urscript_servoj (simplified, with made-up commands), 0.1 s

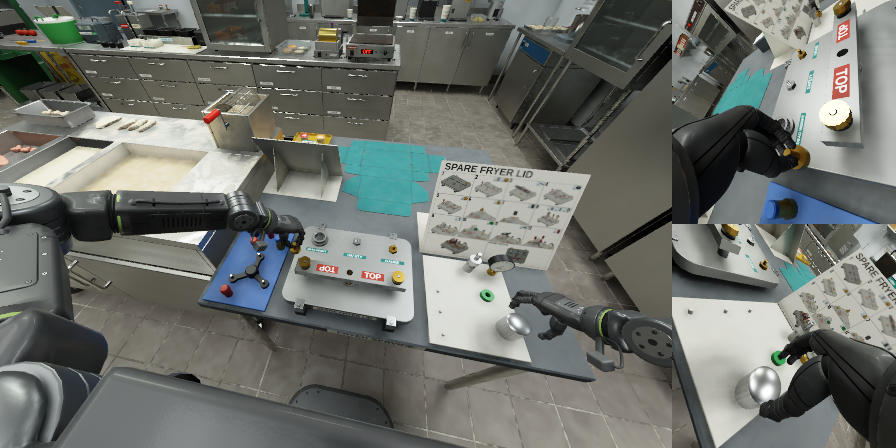R joints 95 99 -125 116 87 -27 -18, 379 -396 901, 0 0 -100, 87 49 0, 61, tips 12 3 104, 20 76 105, 5 76 105, -8 34 55, -18 33 50. L joints 88 61 -116 110 76 -28 5, 484 202 909, 0 0 -100, -66 75 0, 6, tips 13 -30 105, 20 -48 105, 5 -49 106, -8 -34 48, -18 -34 43. Torso joints 772. Base. Camera 129 13 1439, 64 12 -76, 18 -98 0
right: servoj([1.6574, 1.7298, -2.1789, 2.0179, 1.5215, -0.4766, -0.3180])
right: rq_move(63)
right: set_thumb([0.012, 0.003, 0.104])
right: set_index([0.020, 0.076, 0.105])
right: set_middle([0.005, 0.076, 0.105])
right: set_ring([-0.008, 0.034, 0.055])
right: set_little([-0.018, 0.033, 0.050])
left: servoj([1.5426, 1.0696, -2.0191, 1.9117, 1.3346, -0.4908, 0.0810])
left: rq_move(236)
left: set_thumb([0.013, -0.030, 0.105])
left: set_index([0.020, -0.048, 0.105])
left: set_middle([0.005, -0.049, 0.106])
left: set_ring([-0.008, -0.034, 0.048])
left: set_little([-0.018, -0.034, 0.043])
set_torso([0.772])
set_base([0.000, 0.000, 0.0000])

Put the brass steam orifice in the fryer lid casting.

right: servoj([1.6574, 1.7311, -2.1791, 2.0181, 1.5239, -0.4761, -0.3208])
right: rq_move(64)
right: set_little([-0.017, 0.032, 0.050])
left: servoj([1.5326, 0.9026, -1.9565, 1.7884, 1.2748, -0.5370, 0.2600])
left: rq_move(255)
left: set_thumb([0.014, -0.042, 0.101])
left: set_index([0.019, -0.042, 0.103])
left: set_middle([0.005, -0.042, 0.103])
left: set_ring([-0.008, -0.035, 0.047])
left: set_little([-0.018, -0.035, 0.042])
set_base([0.000, 0.000, -0.0001])
